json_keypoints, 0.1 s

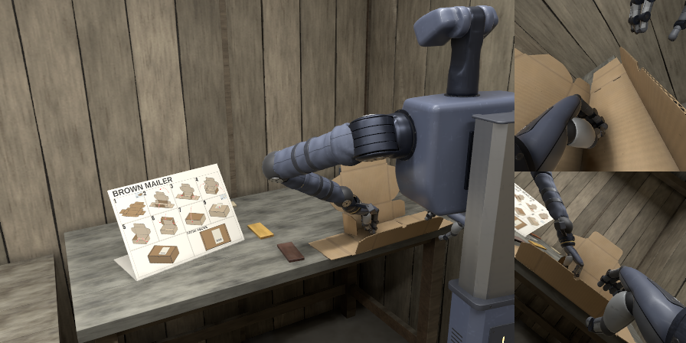R 297 -142 878, 67 29 -68, 62 27 73, 60, tips 15 9 124, 21 84 125, 4 84 125, -13 85 122, -27 86 109. L 458 6 816, 8 -20 -98, -40 89 -22, 0, tips 13 -47 122, 20 -51 126, 4 -50 124, -12 -51 122, -27 -53 110. Base. Camera -893 744 1522, 93 -22 -30, -24 -97 -4
{"right": {"points": [216.1, -176.6, 959.7, 272.0, -152.8, 848.7, 322.0, -131.2, 907.5], "thumb": [14.9, 9.1, 124.4], "index": [21.5, 84.3, 125.1], "middle": [4.2, 84.3, 125.2], "ring": [-12.8, 84.7, 122.0], "little": [-27.4, 85.7, 109.0]}, "left": {"points": [448.4, 29.6, 933.0, 454.3, 14.4, 813.6, 462.3, -3.4, 818.0], "thumb": [12.9, -46.8, 121.8], "index": [20.2, -51.2, 125.5], "middle": [4.2, -50.5, 124.3], "ring": [-12.2, -50.6, 122.0], "little": [-27.4, -53.4, 109.6]}, "base": [0.0, 0.0, 0.000]}

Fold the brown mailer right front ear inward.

{"right": {"points": [223.1, -194.0, 962.8, 262.0, -177.4, 843.6, 320.3, -153.1, 892.9], "thumb": [14.9, 9.0, 124.4], "index": [21.5, 84.5, 125.1], "middle": [4.3, 84.3, 125.1], "ring": [-12.8, 85.0, 122.0], "little": [-27.3, 86.5, 109.0]}, "left": {"points": [448.1, 29.8, 920.6, 452.7, 16.0, 801.1, 460.8, -1.8, 805.1], "thumb": [17.0, -63.3, 114.3], "index": [19.5, -37.8, 119.7], "middle": [4.7, -44.5, 121.9], "ring": [-12.2, -50.5, 122.0], "little": [-27.3, -53.4, 109.6]}}
